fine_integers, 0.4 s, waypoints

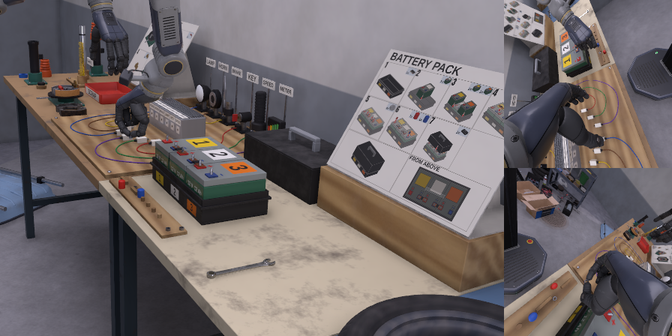R 390 -29 123, 1 1 -100, -35 94 0, 0, tips 18 35 106, 19 56 108, 7 45 65, -10 41 59, -21 41 53. L 420 271 251, -7 25 -97, -25 93 26, 85, tips 15 3 124, 21 -97 125, 4 -97 125, -12 -98 122, -27 -94 107. Base. Camera -91 -1344 534, 50 80 -32, 86 -51 6
38999,-2936,12312,-5569,30798,65,4,1758,3508,10614,1859,5556,10801,677,4469,6492,-1012,4053,5861,-2149,4088,5292,42002,27064,25078,3995,-30558,-4028,8474,1513,300,12431,2111,-9651,12526,377,-9697,12533,-1246,-9756,12166,-2743,-9445,10719,0,0,0

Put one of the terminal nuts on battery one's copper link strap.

42671,-4970,13016,-13567,28269,-22,5,1804,3844,10456,1938,5197,10604,677,4480,6478,-1001,4145,5767,-2134,4087,5237,42036,27049,25105,3992,-30566,-4025,8524,1516,338,12362,2116,-9667,12523,375,-9703,12497,-1242,-9772,12164,-2816,-9742,10576,-3,-9,0
